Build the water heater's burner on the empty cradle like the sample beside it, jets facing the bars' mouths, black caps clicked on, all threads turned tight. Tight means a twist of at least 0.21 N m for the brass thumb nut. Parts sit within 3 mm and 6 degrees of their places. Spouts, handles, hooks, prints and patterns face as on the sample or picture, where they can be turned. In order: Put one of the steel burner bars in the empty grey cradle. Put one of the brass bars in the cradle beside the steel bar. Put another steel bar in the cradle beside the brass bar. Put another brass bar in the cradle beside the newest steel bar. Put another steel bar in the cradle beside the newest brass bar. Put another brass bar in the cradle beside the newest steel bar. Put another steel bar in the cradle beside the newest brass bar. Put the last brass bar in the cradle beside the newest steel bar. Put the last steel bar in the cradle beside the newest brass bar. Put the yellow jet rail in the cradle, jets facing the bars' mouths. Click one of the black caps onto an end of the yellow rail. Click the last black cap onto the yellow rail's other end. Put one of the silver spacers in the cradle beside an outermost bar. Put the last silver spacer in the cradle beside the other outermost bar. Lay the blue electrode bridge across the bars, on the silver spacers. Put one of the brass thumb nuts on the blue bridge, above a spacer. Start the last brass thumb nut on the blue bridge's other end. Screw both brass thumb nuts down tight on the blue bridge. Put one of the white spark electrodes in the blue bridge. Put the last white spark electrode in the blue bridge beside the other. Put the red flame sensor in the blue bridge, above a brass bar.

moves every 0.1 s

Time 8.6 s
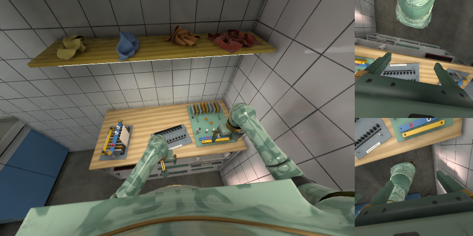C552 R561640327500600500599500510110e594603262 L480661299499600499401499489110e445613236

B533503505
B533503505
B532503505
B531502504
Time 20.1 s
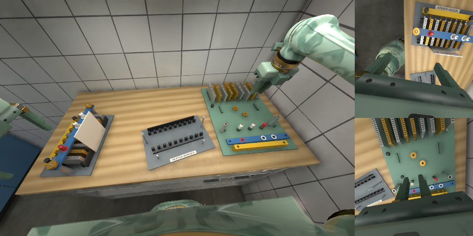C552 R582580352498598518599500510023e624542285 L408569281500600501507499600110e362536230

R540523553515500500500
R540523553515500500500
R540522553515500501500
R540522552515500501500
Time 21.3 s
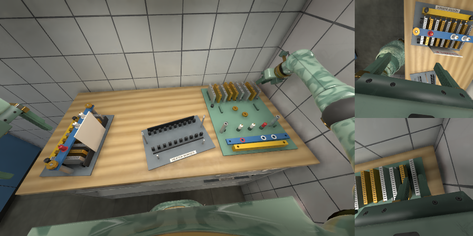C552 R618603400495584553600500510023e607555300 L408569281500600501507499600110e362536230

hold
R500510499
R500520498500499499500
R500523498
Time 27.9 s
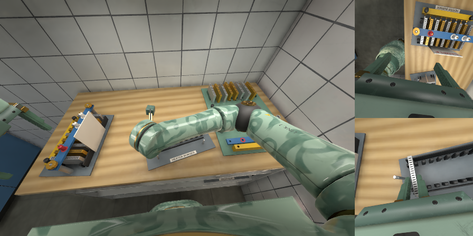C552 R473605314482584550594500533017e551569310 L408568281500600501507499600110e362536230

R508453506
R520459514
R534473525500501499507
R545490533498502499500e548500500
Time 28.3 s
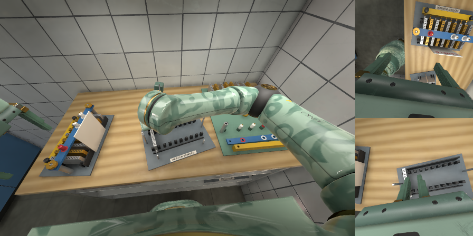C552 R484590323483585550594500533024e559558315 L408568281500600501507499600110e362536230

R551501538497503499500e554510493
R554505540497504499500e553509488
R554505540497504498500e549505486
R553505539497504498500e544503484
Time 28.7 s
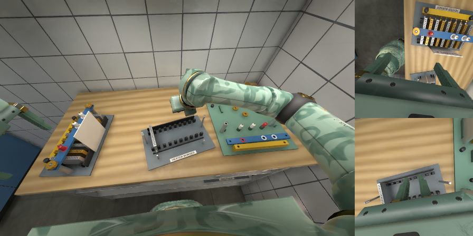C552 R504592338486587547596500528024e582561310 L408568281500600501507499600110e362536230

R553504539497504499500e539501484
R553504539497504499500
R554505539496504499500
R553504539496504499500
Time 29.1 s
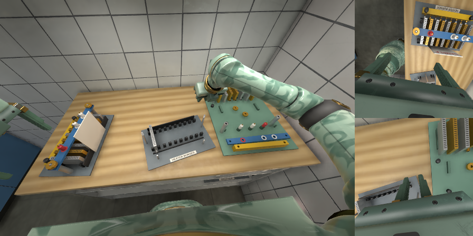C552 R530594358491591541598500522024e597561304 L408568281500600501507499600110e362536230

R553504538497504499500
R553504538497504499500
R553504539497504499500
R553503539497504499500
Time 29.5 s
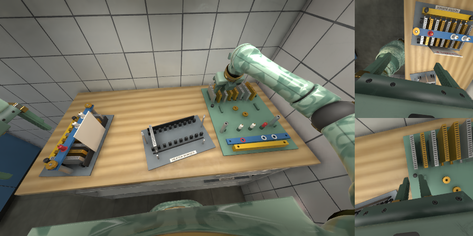C552 R551596373494593537599500517024e603559301 L408568281500600501507499600110e362536230

R553503539497504499500
R553503539497504499500
R550506537497504499500
R545511534
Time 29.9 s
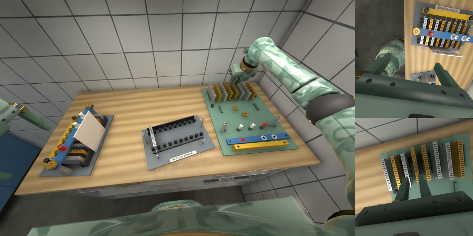C552 R576599391496595531599501511024e600556304 L408568281500600501507499600110e362536230

R533515526500501499500
R520516515
R508511507
R501505503
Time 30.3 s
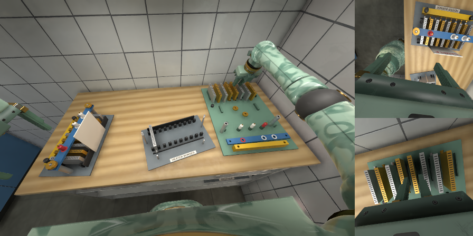C552 R584605397497595531599500510024e593555308 L408568281500600501507499600110e362536230

R500501501500500499500
hold
hold
R498507499
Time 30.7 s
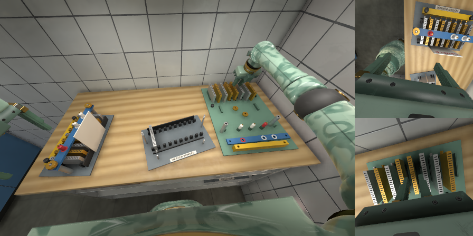C552 R584605398497595531599499510024e593555308 L408568281500600501507499600110e362536230

R498515499
R499520499
R499519499
R499514499
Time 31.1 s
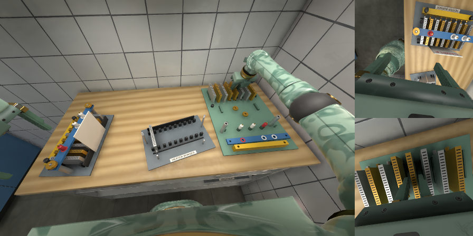C552 R584613397497595531599499510024e591558308 L408568281500600501507499600110e362536230

R500507500500500500476
hold
hold
hold
R500498499
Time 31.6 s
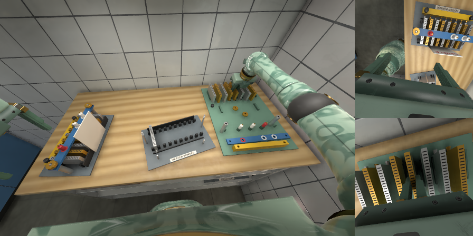C552 R584614397497595531599499510011e590559308 L408568281500600501507499600110e362536230

R500492499
R500482499
R499467499
R495457496
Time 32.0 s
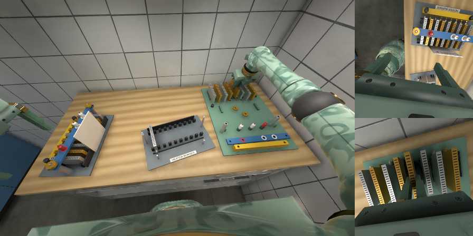C552 R584609397497595531599499510011e593557308 L408568281500600501507499600110e362536230

R482461486
R469470477
R458480468500498500500
R452487463499497501500e513501492
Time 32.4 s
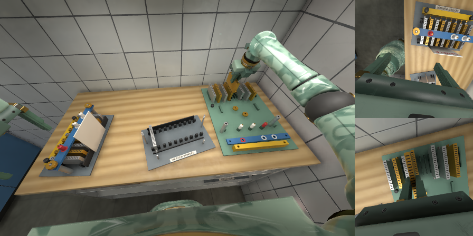C552 R572593388498595532599499511011e599556304 L408568281500600501507499600110e362536230

R449491461499496501500
R449492462499496501500
R448492461499496500500
R448491461499496500500
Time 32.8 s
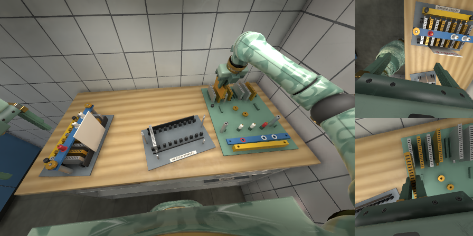C552 R550589372496595532599499516011e601555304 L408568281500600501507499600110e362536230

R448491461499496501500
R448492461499496501500
R448495461499496500500
R447498461499496500500
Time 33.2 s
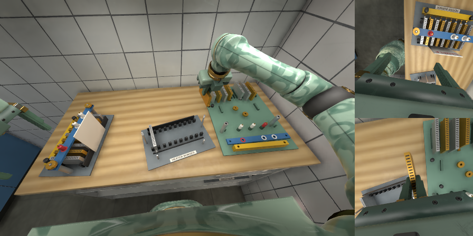C552 R528586355494595531598499522011e595553308 L408568281499600501507499600110e362536230

R448505461499496501500
R449511461500496501500e467506511
R450513461500495500500e463508510
R449513461500495500500e459506510
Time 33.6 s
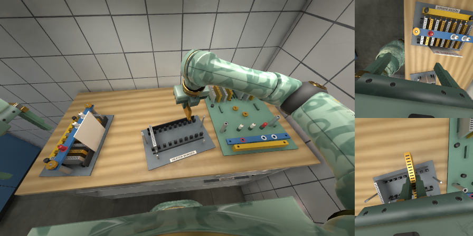C552 R506590338492595531596499528011e580554313 L408568281499600501507499600110e362536230

R449512462500496501500e456504508
R451513464499497501500e455505505
R457517467499498500500e458510500
R465521473500498500500e465514497
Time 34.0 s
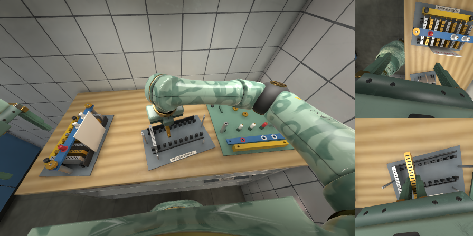C552 R485597323491595530595499532011e561556315 L408568281499600501507499600110e362536230

R478521483
R491518492
R498510497
hold
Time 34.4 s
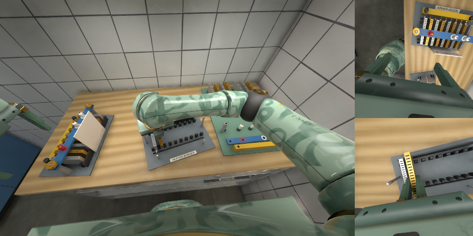C552 R478604318490595530594499533011e555561313 L408568281500600501507499600110e362536230

hold
hold
R501502499
R502505499500500501500
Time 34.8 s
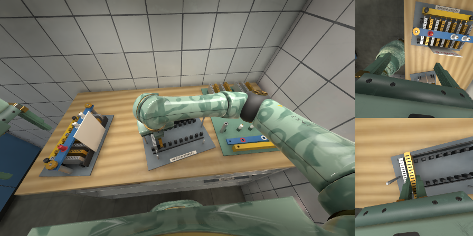C552 R479605318490595530594500533011e555562313 L408568281500600501507499600110e362536230

R501508499
R501511499
R500513500
R500513500
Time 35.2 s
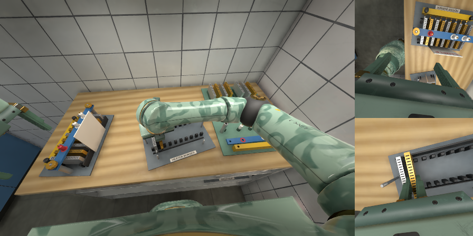C552 R479610318489595530594500533011e556565312 L408568281500600501507499600110e362536230

R500512499
R501510499
R501507499
R500504500
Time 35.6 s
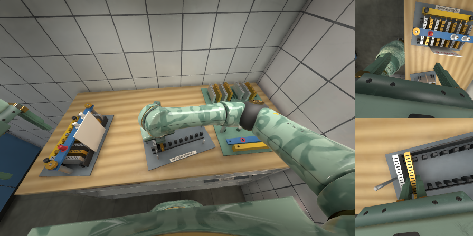C552 R479614317489595530594500533011e556568310 L408568281500600501507499600110e362536230

hold
hold
hold
R500500500500500500510
R500500500500500500506
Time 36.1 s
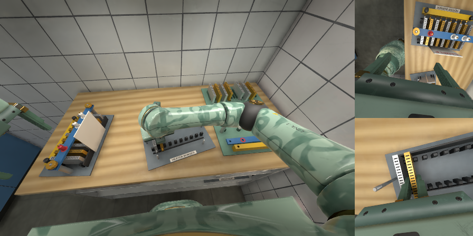C552 R479615318489595530594500533018e556569310 L408568281500600501507499600110e362536230

hold
hold
R501495499
R501486499
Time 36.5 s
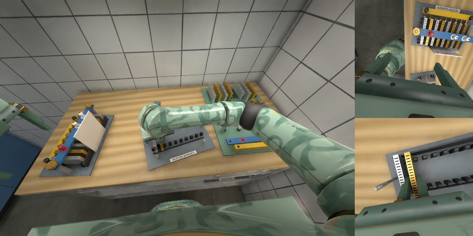C552 R479613317489595530594500533017e556568311 L408568281500600501507499600110e362536230

R503474503e501485506
R507463508e505477509
R518464518499501500507e516476509
R530477531499502499500e529485505
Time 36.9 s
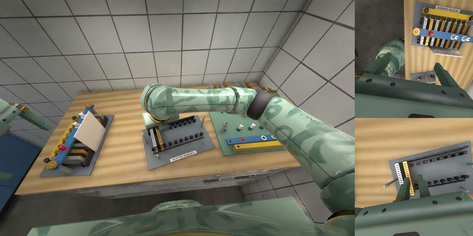C552 R484599324489595530595501533024e560560314 L408568281500600501507499600110e362536230

R540489541498503499500e536495499
R544497546497504499500
R546500547497505499500
R547500548498506499500
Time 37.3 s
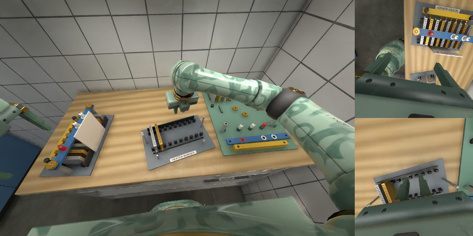C552 R504598344492596526596501526024e575559313 L408568281500600501507499600110e362536230

R547500548498506499500
R546500547498505499500
R546500547498505499500e512500496
R547500548498505499500
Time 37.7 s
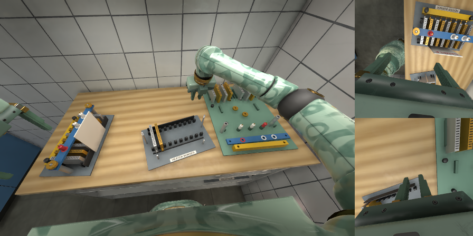C552 R524598365495597522598500519024e584558311 L408568281500600501507499600110e362536230

R547500548498505499500
R546499547498505499500
R543503544498505499500
R539509541499504499500
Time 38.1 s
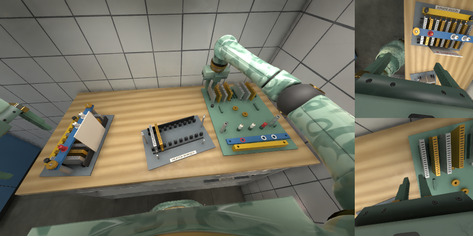C552 R543599385497598518599500512024e582555312 L408568281500600501507499600110e362536230

R529514532
R517516519501501499500
R508513508
R502506502
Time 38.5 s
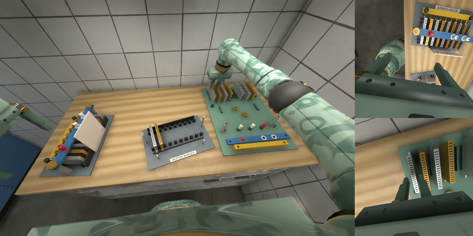C552 R551606392498598517599500510024e576554314 L408568281500600501507499600110e362536230

hold
hold
hold
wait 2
R499499500
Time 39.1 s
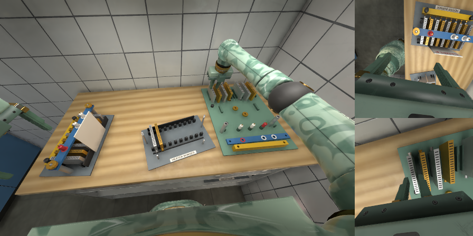C552 R550606392499598518599500510024e576555314 L408568281500600501507499600110e362536230

hold
hold
hold
R501506499
R501514498
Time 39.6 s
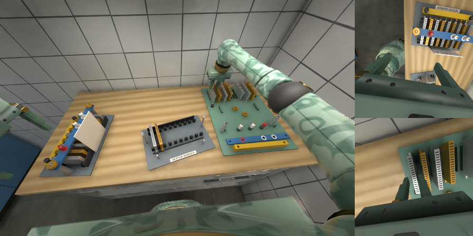C552 R550606392499598518599500510024e576555314 L408568281500600501507499600110e362536230

R500519498
R500520499
R500514500
R500507500500500500476
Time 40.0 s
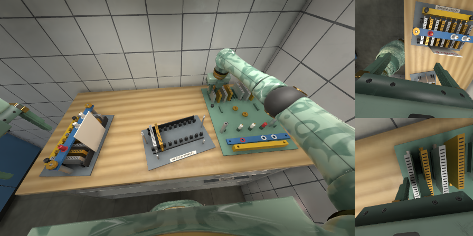C552 R550614392499598518599500510024e574558313 L408568281500600501507499600110e362536230

hold
hold
hold
R500498499
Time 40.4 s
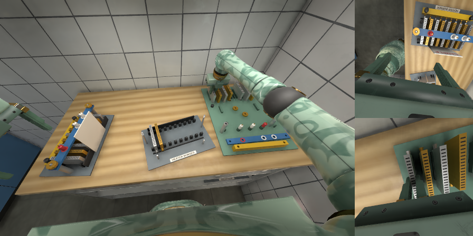C552 R550615392499598518599499510011e574558313 L408568281500600501507499600110e362536230

R500491499
R499481499
R495468495500499501500
R489461489500497501500
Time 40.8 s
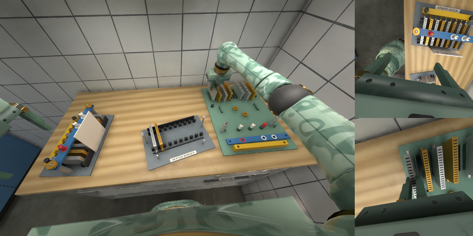C552 R549607391498598518599500511011e577556313 L408568281500600501507499600110e362536230

R480468479499487500500
R471481471499475500500
R470492471500466500500
R473497473499462500500
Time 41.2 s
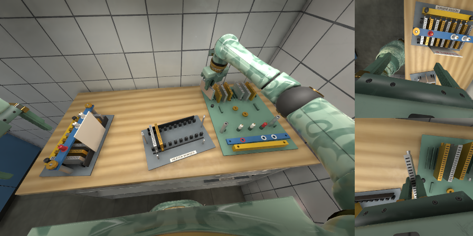C552 R538598379492598516587499549011e582557312 L408569281500600501507499600110e362536230

R474498474499460500500
R474499475500460500500
R475498475500460500500
R476498475499461500500
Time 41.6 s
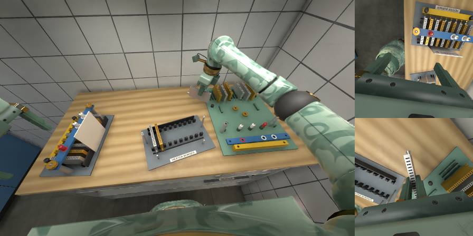C552 R527597368485598509544499590011e582560311 L408568281500600501507499600110e362536230

R476498475499461500500
R476499475500461500500
R477498475500461500500
R478498475500461500500
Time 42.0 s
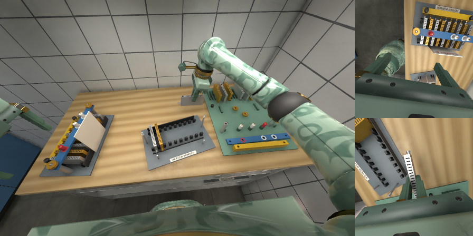C552 R517597358483599499487499599011e579561311 L408568281500600501507499600110e362536230

R478498475500461500500
R477498475499461500500
R478498476499461500500
R478498476500461500500
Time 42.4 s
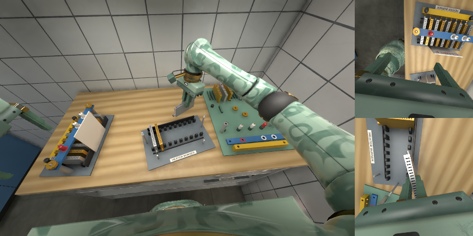C552 R508596348487599490439500579011e572562312 L408569281500600501507499600110e362536230

R479498476500462500500e480504502
R479498475500461500500
R478498476500461500500e480496503
R479497477500461500500e481491504
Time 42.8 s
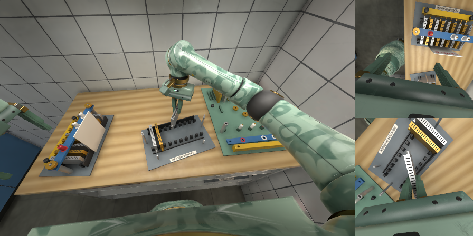C552 R497595336496599484403500524011e563562313 L408568281500600501507499600110e362536230

R479498476499461500500e481490503
R479500476499463501500e480490503
R477508475500469501500e480498499
R477516475500477500500
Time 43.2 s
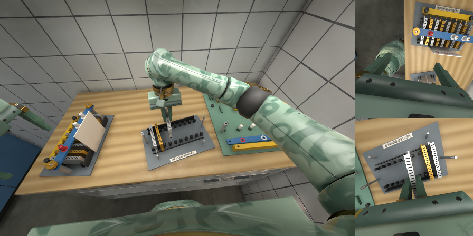C552 R488598326505599484404500473011e554559314 L408568281500600501507499600110e362536230

R483520482500488500500
R491518491
R497510497
R500503499
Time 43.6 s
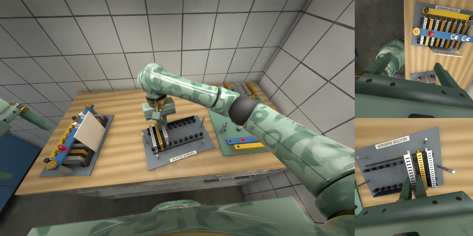C552 R484604322506599484406500467011e549564312 L408568281500600501507499600110e362536230

hold
R501499500500500500500
R501499500
R501503500
R500507499
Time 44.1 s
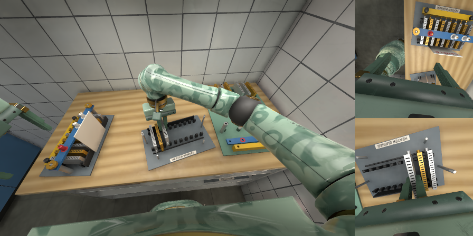C552 R484605322506599484406500467011e550565311 L408568281500600501507499600110e362536230

R500509499
R500511500
R501512500
R501513499501500500500
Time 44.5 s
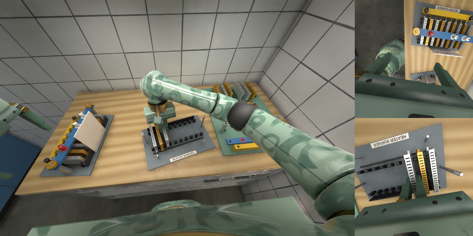C552 R484611322506599484406500467011e549569310 L408568281500600501507499600110e362536230

R500512499
R500510500
R500507500
R500504500
